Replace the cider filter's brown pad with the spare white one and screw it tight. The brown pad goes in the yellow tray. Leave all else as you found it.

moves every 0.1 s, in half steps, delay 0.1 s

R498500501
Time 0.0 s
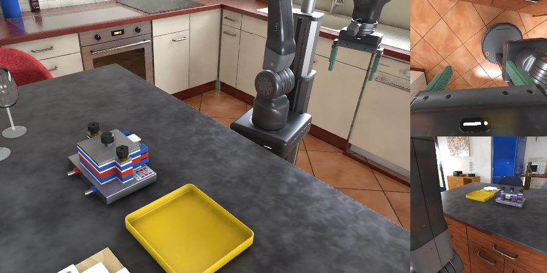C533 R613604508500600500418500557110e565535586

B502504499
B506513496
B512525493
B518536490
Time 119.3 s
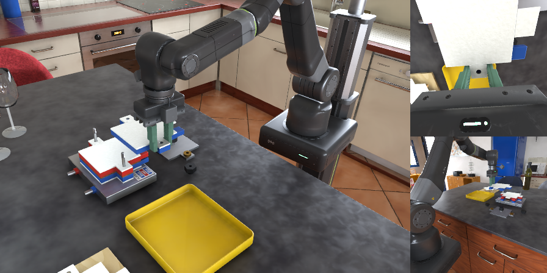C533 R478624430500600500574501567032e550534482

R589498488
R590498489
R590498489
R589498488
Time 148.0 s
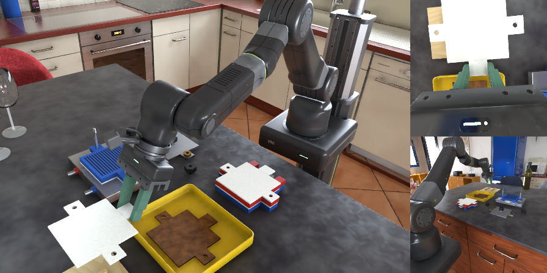C533 R464630383468590471433500574036e547551462

R489482584
R488492586
R488496586
R488498586
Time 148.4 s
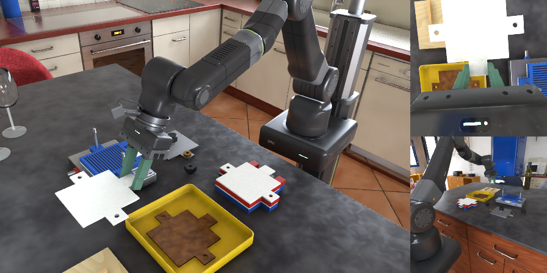C533 R462626400468590471433500574036e548541473

R488498586
R488498586
R488498586
R487498585
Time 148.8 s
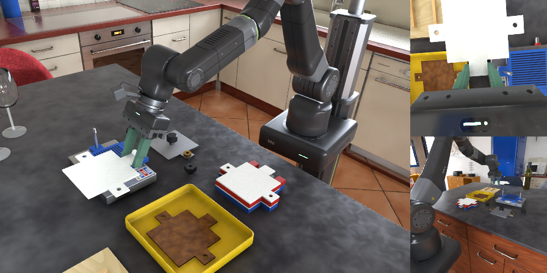C533 R460626419468590471433500574036e548534483

R487498585
R487498585
R488500586
R488498586
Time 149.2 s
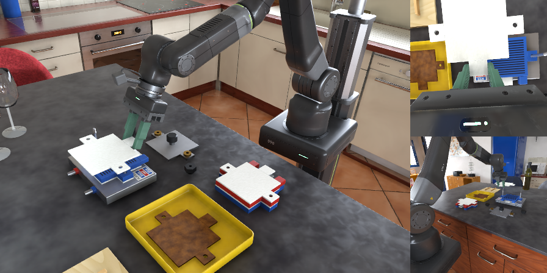C533 R457626437468590471433500574036e548530492

R488498586
R489500579
R491508567
R494518540
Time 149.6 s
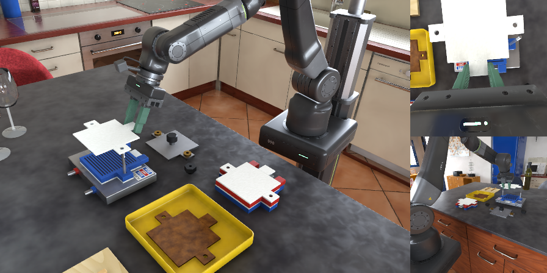C533 R454626456468590471433500574036e548527501

R500526516
R504518503
hold
hold
